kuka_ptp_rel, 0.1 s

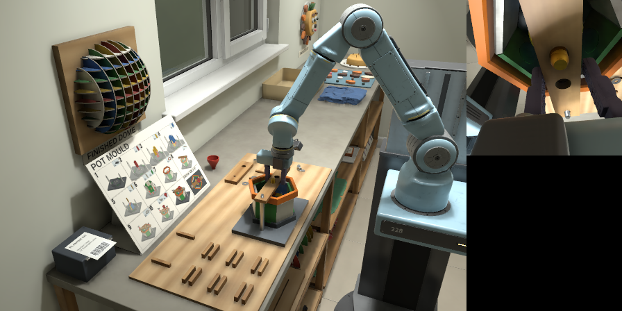R joints 75 30 2 123 -10 32 -79, 185 -399 140, 1 0 -100, -1 -100 0, 41. Torso joints 535. Base. Camera 1232 -65 784, -80 -38 -45, -42 91 -2

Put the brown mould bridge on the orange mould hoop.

PTP_REL {A1 0.09, A2 -0.73, A3 0.06, A4 -0.27, A5 -0.26, A6 1.17, A7 -0.40}
GRIP(50.0)
